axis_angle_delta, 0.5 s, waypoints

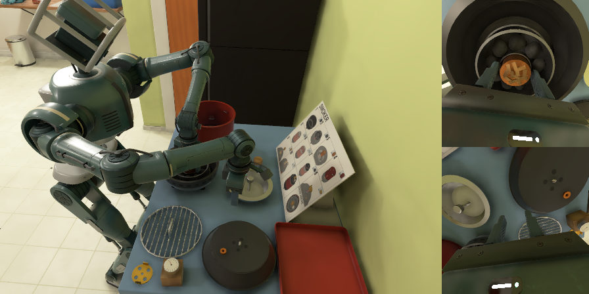R 585 -161 149, 0 0 -100, 0 -100 0, 40. L 368 23 67, 0 0 -100, 94 -34 0, 68. Base. Camera 660 -734 803, -17 76 -62, 97 24 2

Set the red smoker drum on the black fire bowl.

right position: 0.0 0.0 0.0
left position: 0.0 2.8 7.9; rotation: 0.00 -0.01 -1.00 7.5
base: 0.0 0.0 0.0
